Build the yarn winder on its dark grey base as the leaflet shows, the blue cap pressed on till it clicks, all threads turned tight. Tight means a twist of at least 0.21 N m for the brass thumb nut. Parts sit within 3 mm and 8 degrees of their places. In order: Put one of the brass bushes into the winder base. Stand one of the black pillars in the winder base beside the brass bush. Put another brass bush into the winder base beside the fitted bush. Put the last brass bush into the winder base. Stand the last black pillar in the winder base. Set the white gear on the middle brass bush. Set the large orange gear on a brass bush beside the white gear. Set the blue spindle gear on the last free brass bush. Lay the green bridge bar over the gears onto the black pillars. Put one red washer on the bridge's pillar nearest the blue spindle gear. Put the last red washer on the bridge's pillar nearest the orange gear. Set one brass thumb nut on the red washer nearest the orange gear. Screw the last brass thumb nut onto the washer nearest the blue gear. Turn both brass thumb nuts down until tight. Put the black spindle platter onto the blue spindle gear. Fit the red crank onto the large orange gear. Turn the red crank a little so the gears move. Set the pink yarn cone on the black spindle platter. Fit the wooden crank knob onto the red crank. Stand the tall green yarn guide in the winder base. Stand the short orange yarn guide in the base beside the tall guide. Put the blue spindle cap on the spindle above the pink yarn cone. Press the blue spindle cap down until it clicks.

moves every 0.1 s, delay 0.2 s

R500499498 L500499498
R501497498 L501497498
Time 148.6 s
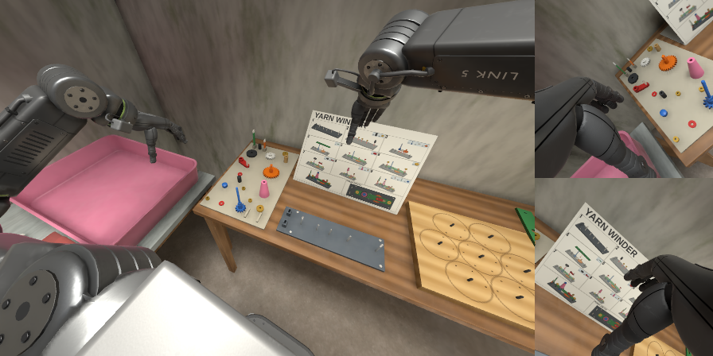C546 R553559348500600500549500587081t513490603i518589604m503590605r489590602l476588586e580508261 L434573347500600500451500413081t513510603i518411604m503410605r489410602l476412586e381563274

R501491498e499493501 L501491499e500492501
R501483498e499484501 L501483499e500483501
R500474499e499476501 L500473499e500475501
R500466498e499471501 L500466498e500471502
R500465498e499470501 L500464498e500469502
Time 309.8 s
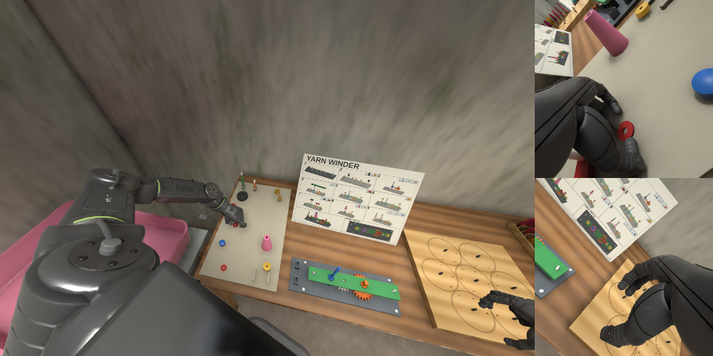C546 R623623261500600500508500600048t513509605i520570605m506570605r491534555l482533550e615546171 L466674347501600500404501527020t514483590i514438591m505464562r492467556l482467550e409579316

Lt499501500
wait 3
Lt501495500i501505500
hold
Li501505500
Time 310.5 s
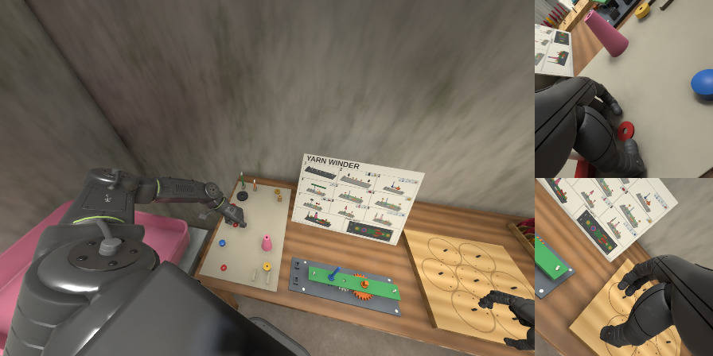C546 R623623261500600500508500600048t513509605i520570605m506570605r491534555l482533550e615546171 L466674347501600500404501527021t513484590i514438592m505464562r492467556l482467550e409579315

Li500505500
Lt500498500i500505500
Lt500498500i500505500
Lt500497500i500505500
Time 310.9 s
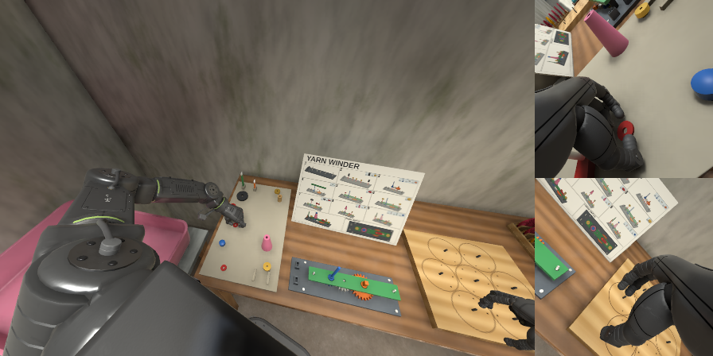C546 R623623261500600500508500600048t513509605i520570605m506570605r491534555l482533550e615546171 L466674347501600500404501527012t514479590i514445592m505464562r492467556l482467550e409579315

Lt501497500i501505500
Lt500499499i500502499
L499501500t501496498i501504497m500500498r500500498l500500498
Lt500496498m500500497
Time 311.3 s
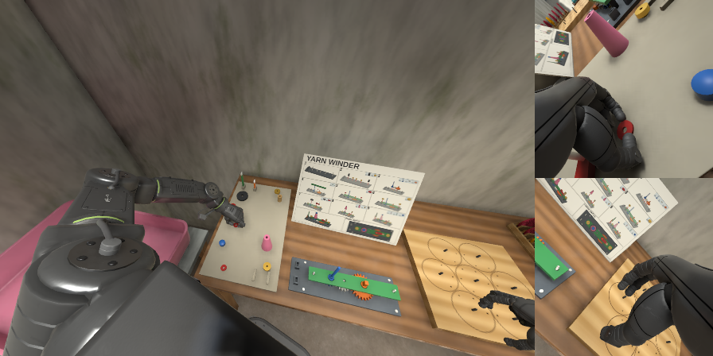C546 R623623261500600500508500600048t513509605i520570605m506570605r491534555l482533550e615546171 L466674347501600500404501527010t514478591i515448592m505464562r492467556l482467550e409579315

Lt500495498i501505498r500500497
L500500499i501506498m500500497l501500498
hold
Lm500500497r500500498l501500498
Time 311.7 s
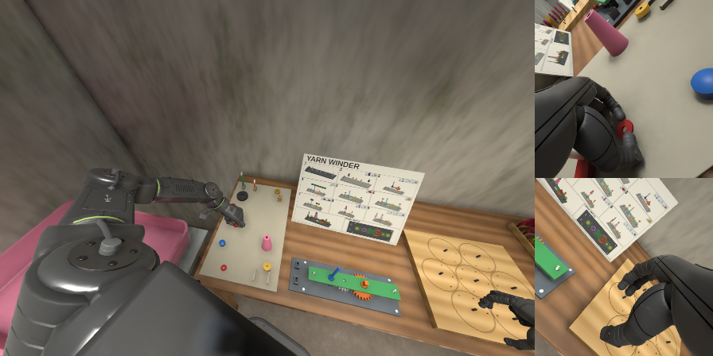C546 R623623261500600500508500600048t513509605i520570605m506570605r491534555l482533550e615546171 L466674347500600500404500527009t515477591i515447592m505464558r492467553l482467547e409579315

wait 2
L501487499m500499498r500499498l500500498
L504474496
L514460490
L526455481
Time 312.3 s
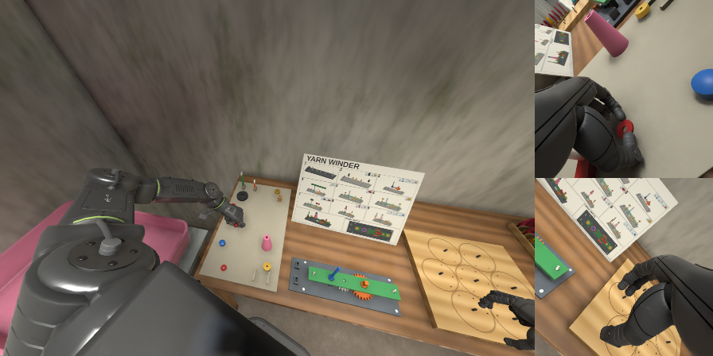C546 R623623261500600500508500600048t513509605i520570605m506570605r491534555l482533550e615546171 L466672347500600500404500527009t515477591i515447592m505463555r492466550l482467545e408578315

L539458471t500496498r500499499l500499500
L547464465
L553471461
L556476460e514497513
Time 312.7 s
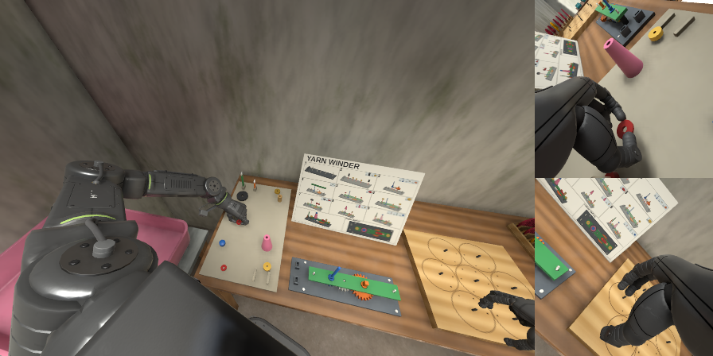C546 R623623261500600500508500600048t513509605i520570605m506570605r491534555l482533550e615546171 L474660341500600500404500527009t515477591i515447592m505463555r492465549l482466544e405571315

L557480459
L558483458
L558487458
L559490457
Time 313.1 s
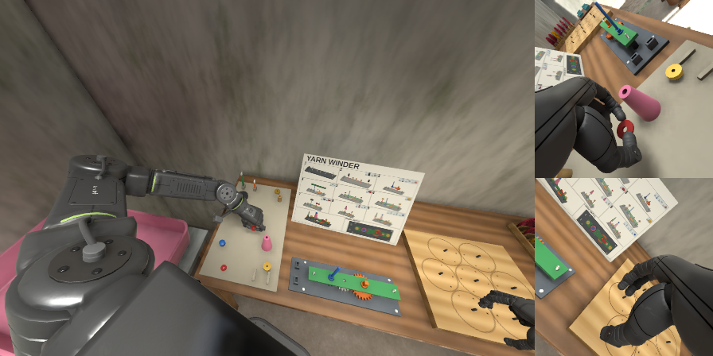C546 R623623261500600500508500600048t513509605i520570605m506570605r491534555l482533550e615546171 L492652329500600500404500527009t515477591i515447592m505463555r492465549l482466544e410571319

L559494457
L559497457
L559501458
L559505458
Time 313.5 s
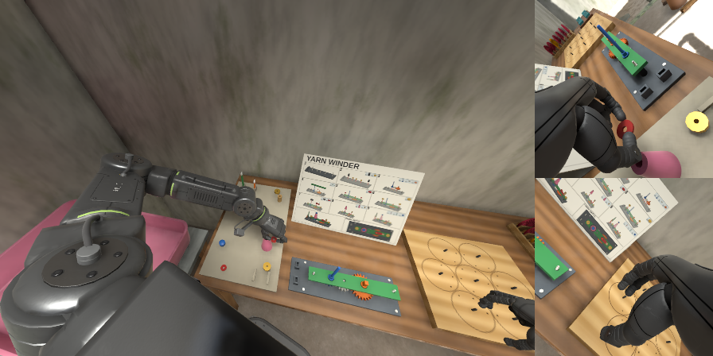C546 R623623261500600500508500600048t513509605i520570605m506570605r491534555l482533550e615546171 L510650316500600500404500527009t515477591i515447592m505463555r492465549l482466544e422577325

L558511458
L555516461e557534499
L543523469
L529528478
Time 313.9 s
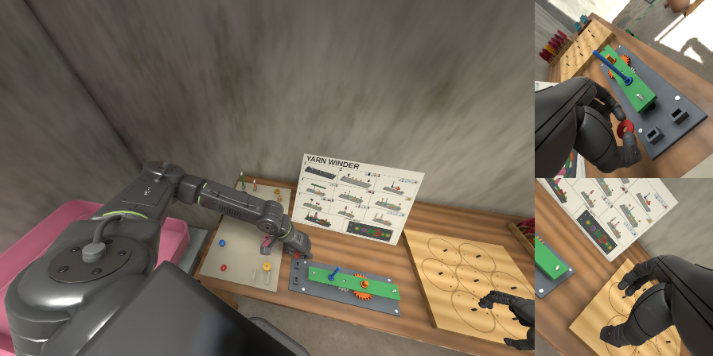C546 R623623261500600500508500600048t513509605i520570605m506570605r491534555l482533550e614546171 L528652303500600500404500527009t515477591i515447592m505463555r492465549l482466544e439588326

L514523488
hold
hold
hold
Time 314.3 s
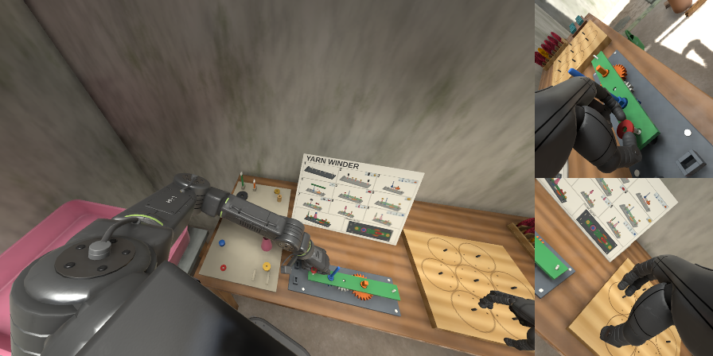C546 R623623261500600500508500600048t513509605i520570605m506570605r491534555l482533550e614546171 L538659296500600500404500527009t515477591i515447592m505463555r492465549l482466544e447594324

hold
hold
hold
hold
hold
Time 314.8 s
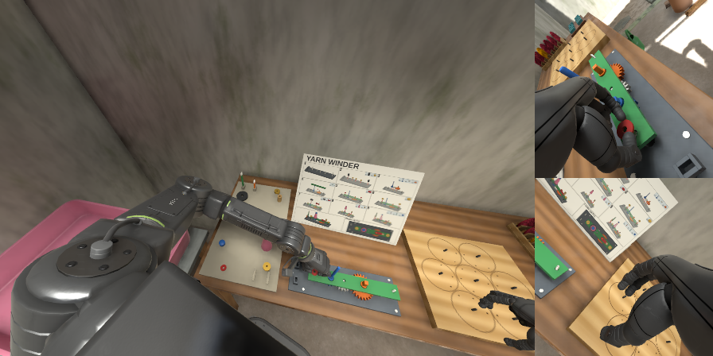C546 R623623261500600500508500600048t513509605i520570605m506570605r491534555l482533550e614546171 L538660296500600500404500527009t515477591i515447592m505463555r492465549l482466544e448595324

hold
L498500501499500501500
L498501501497500503500
L498502501496500504500
L499503500496500503500
L499504500
L499505500
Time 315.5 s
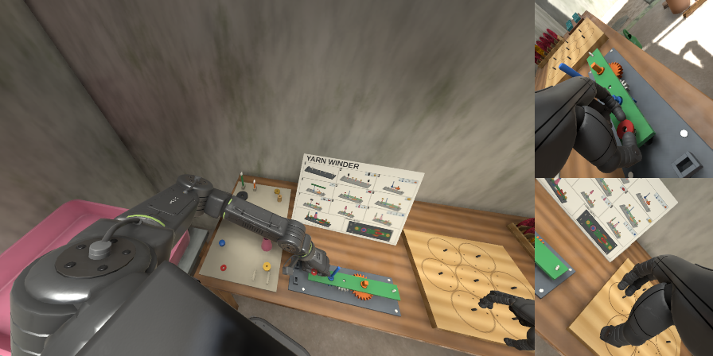C546 R623623261500600500508500600048t513509605i520570605m506570605r491534555l482533550e614546171 L538661296497600497404498527009t515477591i515447592m505463555r492465549l482466544e449594325

L499506500
L499507500
L499507500
L499507500
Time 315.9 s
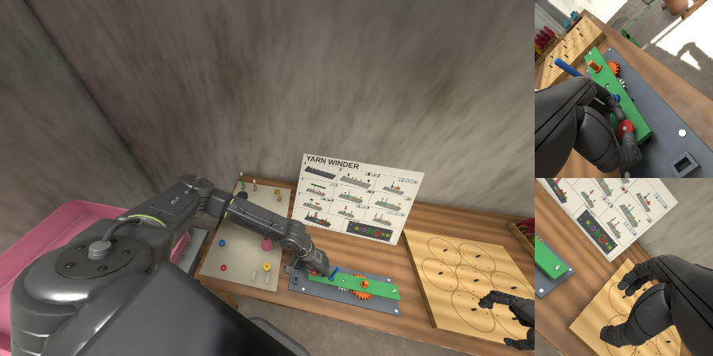C546 R623623261500600500508500600048t513509605i520570605m506570605r491534555l482533550e614546171 L538662297497600495404498527009t515477591i515447592m505463555r492465549l482466544e449594325

L498506500
hold
hold
hold
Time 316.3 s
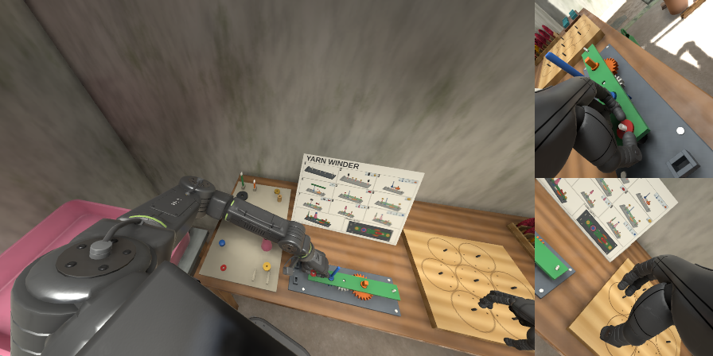C546 R623623261500600500508500600048t513509605i520570605m506570605r491534555l482533550e614546171 L538664297497600496404498527009t515477591i515447592m505463555r492465549l482466544e449595324

Lt499498499i500503499
Lt500500501i500501500
Lt500501500i500499500
Lt500502500i500498500
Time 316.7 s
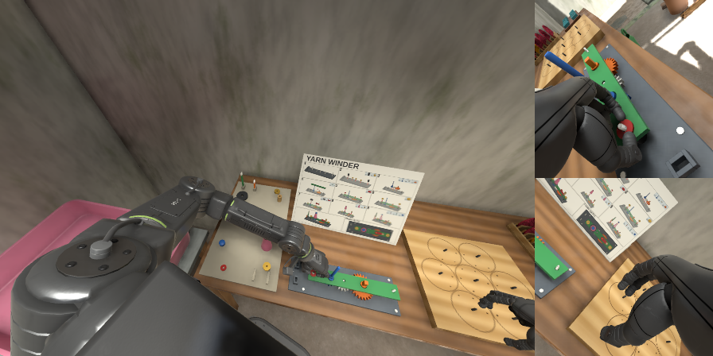C546 R623623261500600500508500600048t513509605i520570605m506570605r491534555l482533550e614546171 L538664297497600496404498527010t515477591i515447592m505463555r492465549l482466544e449595324

Lt500503500i500497500
L499501499t500504501i500496501
Lt499506500i499492500m500501503r500500502l500500501
Lt499506500i499492500m500500505l500502502
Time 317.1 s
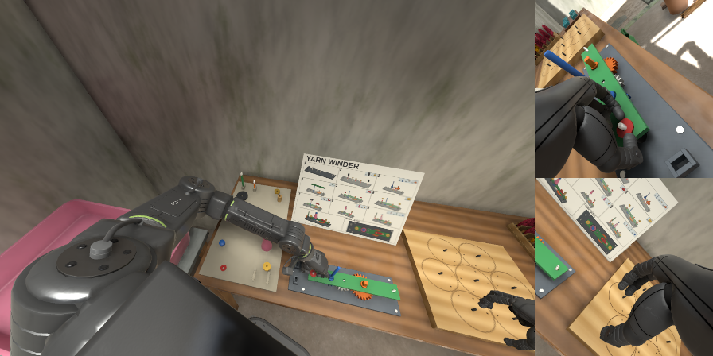C546 R623623261500600500508500600048t513509605i520570605m506570605r491534555l482533550e614546171 L538664297497600496404498527013t515479591i515445591m505463555r492465549l482466544e449595324

Li498492500m500500506r500502503l500501504
Lt499499500r500502503
L499493500t500498500m500500503r500501503
L499481500t500498500i499497502l500500501
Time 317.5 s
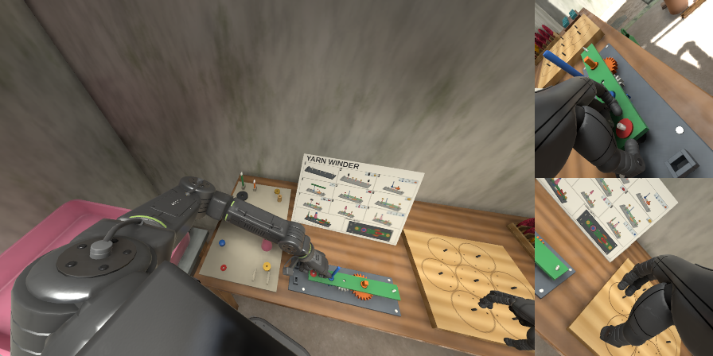C546 R623623261500600500508500600048t513509605i520570605m506570605r491534555l482533550e614546171 L538665296497600495404498527021t514484591i514438590m505463561r492467552l482467548e450595324

L491474500500503500500t500500499r500500502l500500501
L478475501500508500500t500501500i500501500l500500501
L462484503500514500500i500502499
L449495504500519500500i500502499r500499501
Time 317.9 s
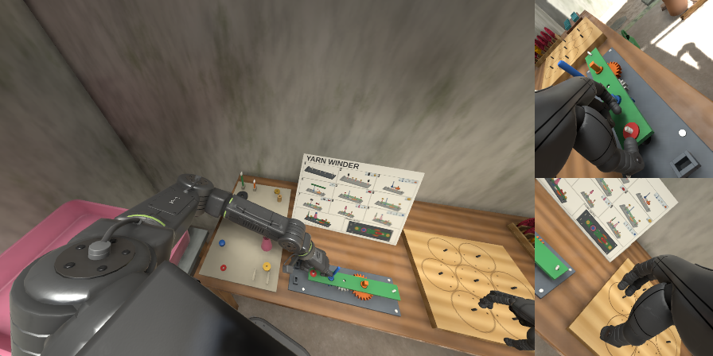C546 R623623261500600500508500600048t513509605i520570605m506570605r491534555l482533550e614546171 L536659297497600496404498529021t514483590i513435592m505463562r492467555l482467549e447592326

L441502505501522499500
L437506506501524499500i500501500
L435508505501524499500
L435509506500524499500
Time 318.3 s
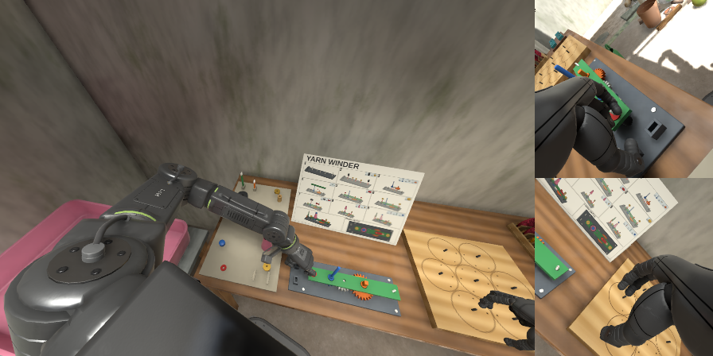C546 R623623261500600500508500600048t513509605i520570605m506570605r491534555l482533550e614546171 L520658298497600498413498549021t514484591i514437591m505463562r492466556l482467549e436585327

L435510505500524499500e463482492
L435511505500525499500
L436511505500525499500
L436512505500525499500
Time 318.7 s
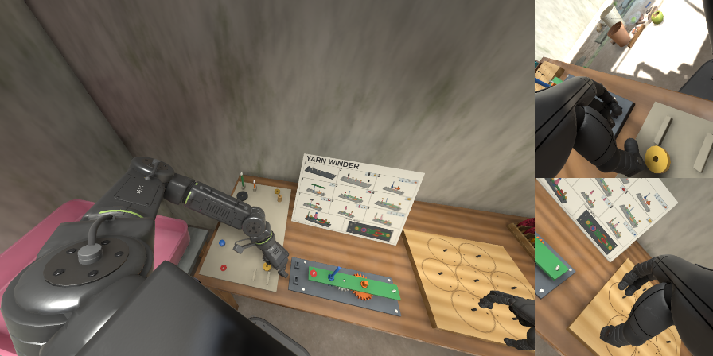C546 R623623261500600500508500600048t513509605i520570605m506570605r491534555l482533550e615546171 L500661300497600499428499569021t514484591i514438591m505463562r492466556l482467549e423579325

L436514505500525499500
L436515505500525500500
L437516505500525500500
L438516505500525500500
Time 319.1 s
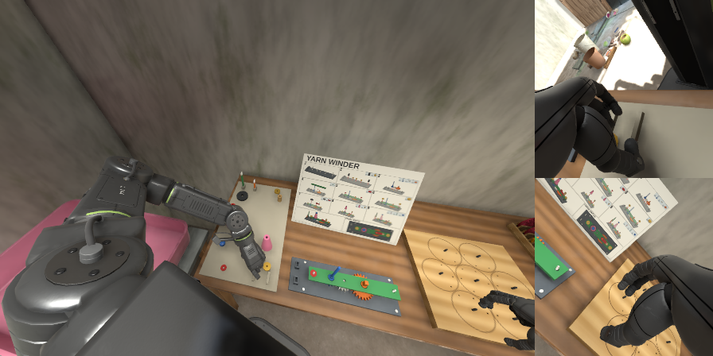C546 R623623261500600500508500600048t513509605i520570605m506570605r491534555l482533550e615546171 L481665302499600500449499586021t514484591i514438591m505463562r492466556l482467549e414576320

L445516504500522499500
L456515503500516499500
L471512502500510500500e497498498
hold
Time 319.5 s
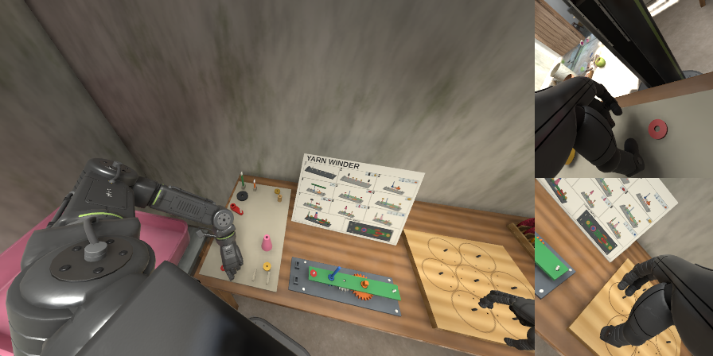C546 R623623261500600500508500600048t513509605i520570605m506570605r491534555l482533550e615546171 L464670303500600500471500596021t514484591i514438591m505463562r492466556l482467549e408574317

L493503501
L497501500
hold
hold
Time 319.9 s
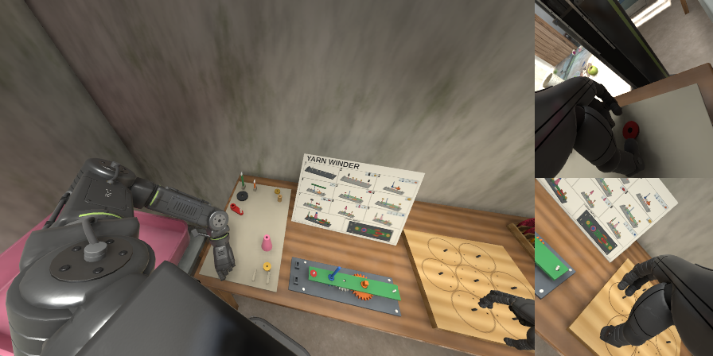C546 R623623261500600500508500600048t513509605i520570605m506570605r491534555l482533550e615546171 L460672304499600500475500597021t514484591i514438591m505463562r492466556l482467549e408574317

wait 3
L500500499
hold
L500500499
hold
hold
L500500499500498500500
L500502499500494499500
L500503499500492499500
L499504499500493499500
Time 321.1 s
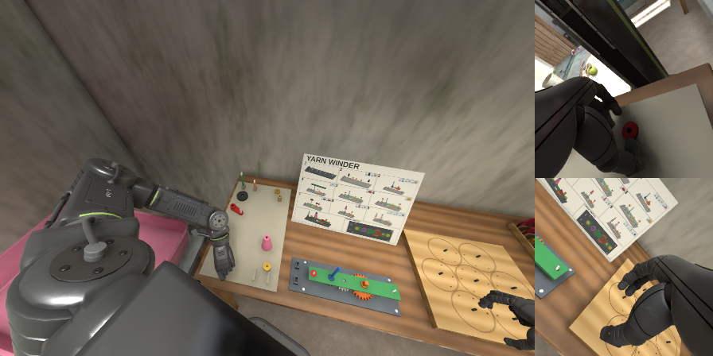C546 R623623261500600500508500600048t513509605i520570605m506570605r491534555l482533550e615546171 L460672304499600500474500597021t514484591i514438591m505463562r492466556l482467549e408574316

L500505499
L500506499500498500500
L500506500
hold
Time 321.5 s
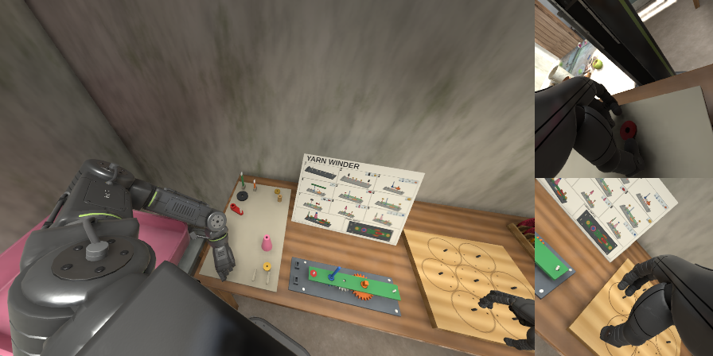C546 R623623261500600500508500600048t513509605i520570605m506570605r491534555l482533550e615546171 L460673304500600500467500594021t514484591i514438591m505463562r492466556l482467549e408575316

L499500499
Li500500501
hold
L499500500
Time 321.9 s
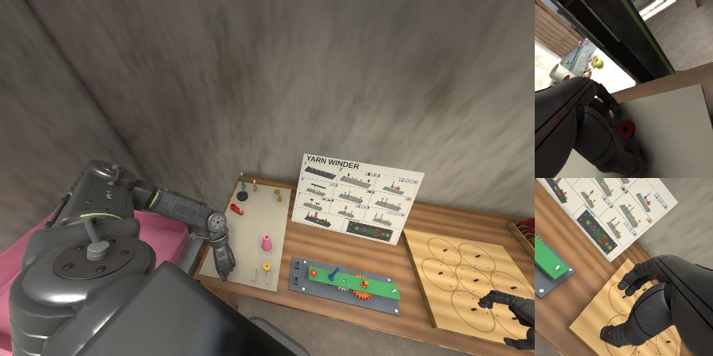C546 R623623261500600500508500600048t513509605i520570605m506570605r491534555l482533550e615546171 L460674304500600500467500594021t514484591i514438591m505463562r492466556l482467549e408575316

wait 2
Lt500498500i500501501
Lt501495500i501505501
Li501505500
L499500500i500505500
